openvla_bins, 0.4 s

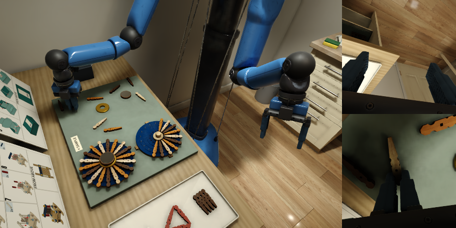R -418 -34 899, -8 69 72, 99 0 11, 11. L 341 76 651, -2 93 38, 80 24 -55, 94. Base. Camera 693, 8 -69 -72

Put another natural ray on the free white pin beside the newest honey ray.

175 140 97 127 135 136 0 128 128 128 128 128 128 255 128 128 128
